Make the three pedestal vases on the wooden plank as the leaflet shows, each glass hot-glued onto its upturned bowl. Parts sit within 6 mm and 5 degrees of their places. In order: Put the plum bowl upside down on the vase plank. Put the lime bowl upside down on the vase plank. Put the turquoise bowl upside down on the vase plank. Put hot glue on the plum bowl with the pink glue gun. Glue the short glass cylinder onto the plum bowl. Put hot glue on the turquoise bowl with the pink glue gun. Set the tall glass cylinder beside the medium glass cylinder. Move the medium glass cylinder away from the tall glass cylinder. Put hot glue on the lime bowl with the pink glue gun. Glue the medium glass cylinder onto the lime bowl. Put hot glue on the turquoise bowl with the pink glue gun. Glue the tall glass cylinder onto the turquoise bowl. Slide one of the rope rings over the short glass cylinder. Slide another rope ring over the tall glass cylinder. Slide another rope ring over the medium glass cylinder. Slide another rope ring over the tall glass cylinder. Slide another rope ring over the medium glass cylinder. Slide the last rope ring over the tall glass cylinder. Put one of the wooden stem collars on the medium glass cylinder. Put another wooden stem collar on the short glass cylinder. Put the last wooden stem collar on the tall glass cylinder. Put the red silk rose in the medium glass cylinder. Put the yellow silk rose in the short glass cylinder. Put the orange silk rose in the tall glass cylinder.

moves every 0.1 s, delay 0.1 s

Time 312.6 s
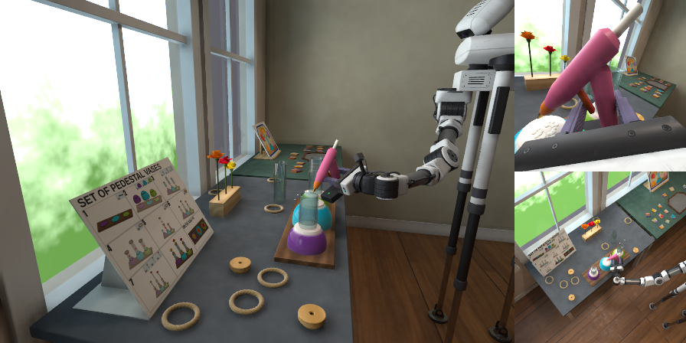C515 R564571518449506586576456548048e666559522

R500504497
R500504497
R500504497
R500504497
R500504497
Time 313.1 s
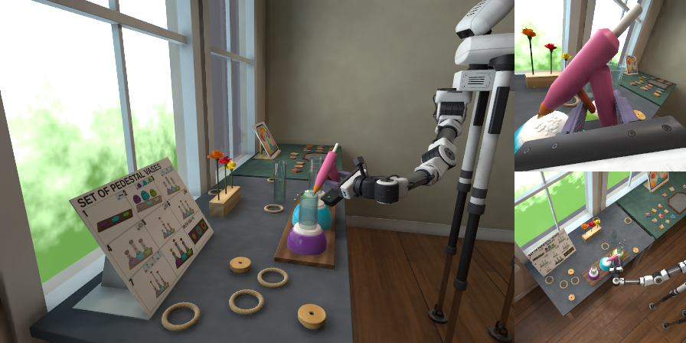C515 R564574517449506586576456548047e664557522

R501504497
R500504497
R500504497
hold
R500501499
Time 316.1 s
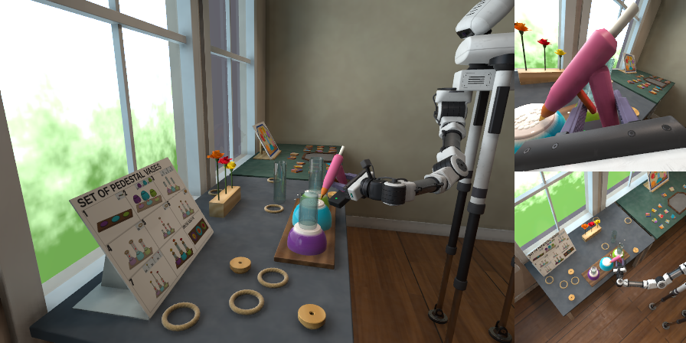C515 R572577521449506586576456548047e676568521

R498499506
R498499505
R497499505
R497499505
R496499504
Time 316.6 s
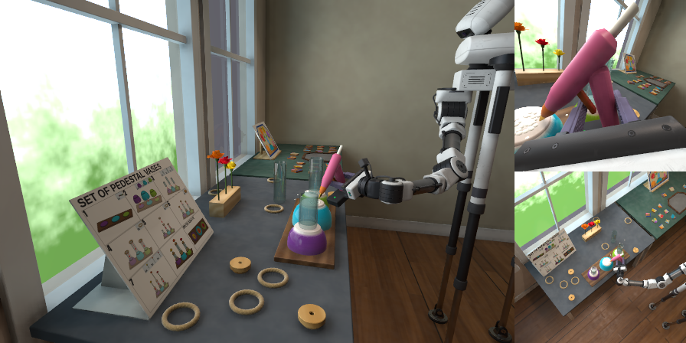C515 R570576524449506586576456548047e677569522

R496500504
R496499503
R496499503
R495499502
R495500502
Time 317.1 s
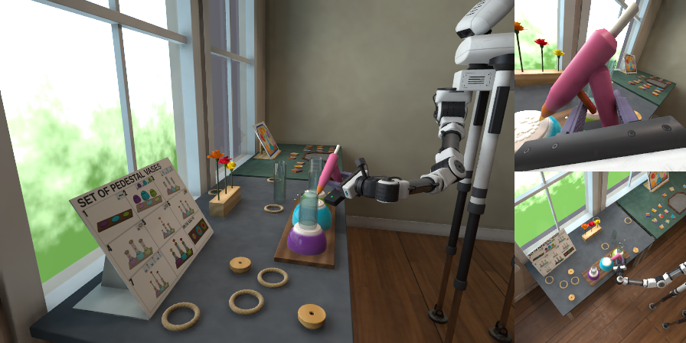C515 R568576526449506586576456548047e675569523

R494499502
R494499501
R494499500
R495499499
R495499499
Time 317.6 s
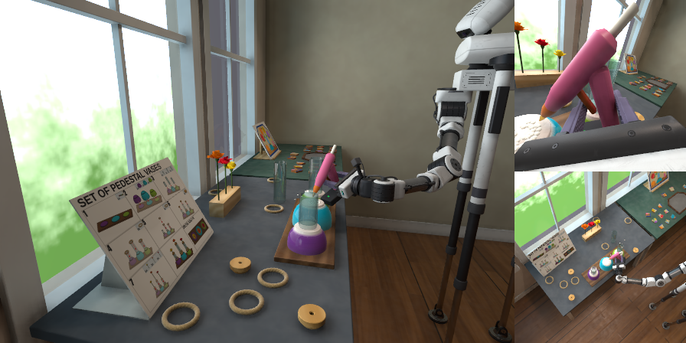C515 R565577527449506586576456548047e672567523

R495499499
R495499498
R495499497
R495499496
R496499496
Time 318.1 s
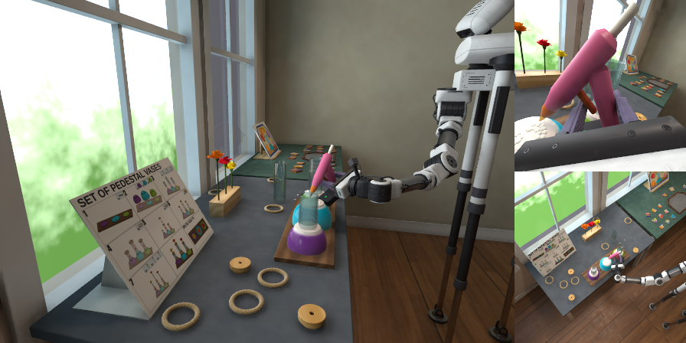C515 R563576526449506586576456548047e668564524

R497499496
R497499495
R498499495
R498500496
R499500495
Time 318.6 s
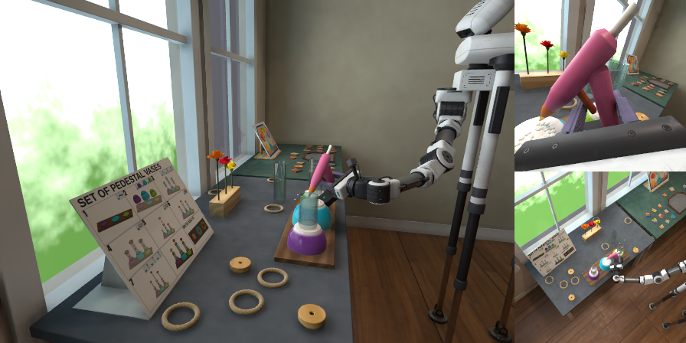C515 R561576523449506586576456548047e664560524

R499499495
R499499495
R499500495
R500500494
R501500494
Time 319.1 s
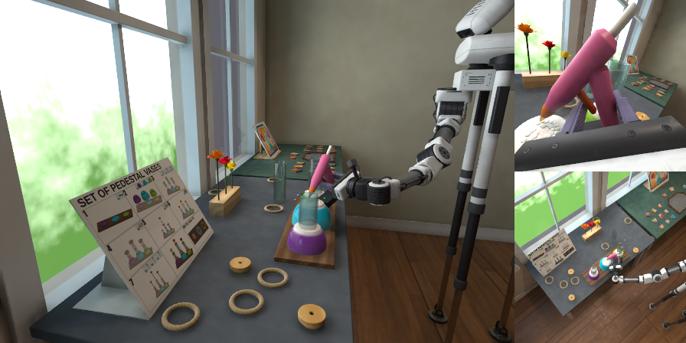C515 R561576521449506586576456548047e661557525

R501499495
R500500497
R500500498
hold
hold
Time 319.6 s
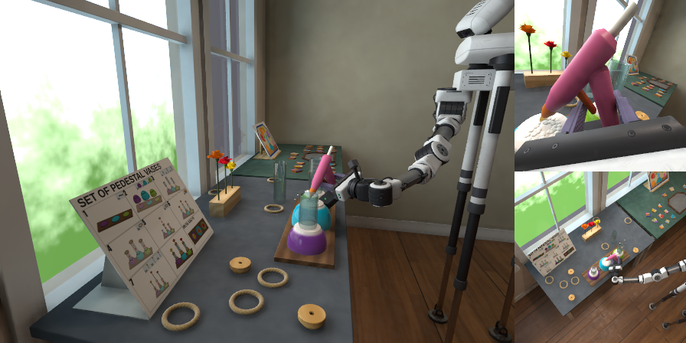C515 R561576519449506586576456548047e659555525

R500501499499500501503
R500501500
R501500501
R503500502
R504499503500500500500
R504499503
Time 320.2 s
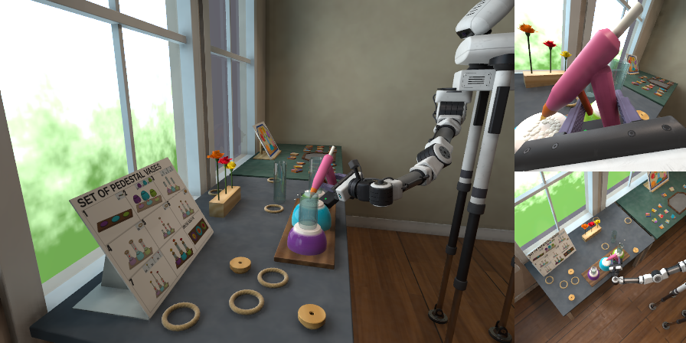C515 R562577520449506586576456548052e661557524

R504499504
R504499503
R504493502
R504484501500500501500e511502493
R507469500499500502500
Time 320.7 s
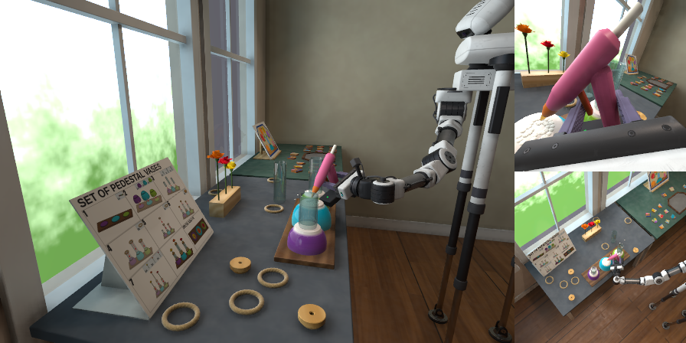C515 R564575521449507586576456548052e666561523

R510451501498501503500
R514434506497501505500
R517425516496501506500e523497486
R517428534496501507500e523502490
R513436553496501508500e516505495
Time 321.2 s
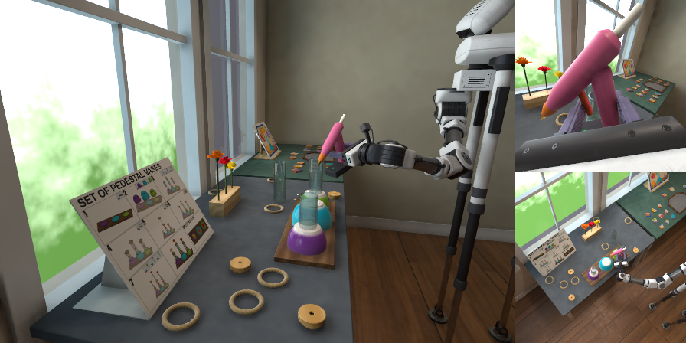C515 R570545526449508586579465550052e676561517

R506448571496501508500e507509502
R500459582496501508500e497509506
R495476585496502508500e490510511
R492494581496502508500e487512514
R490521570496501508500e492523520
